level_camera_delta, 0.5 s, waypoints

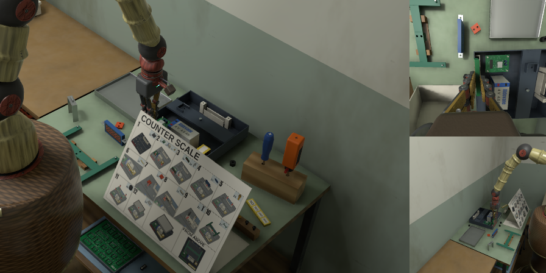R -77 1244 1483, 0 100 1, 66 -1 75, 11. Base. Camera 1367, 5 66 75, 100 -8 0

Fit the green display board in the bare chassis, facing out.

R497518502496501496495 B500500500
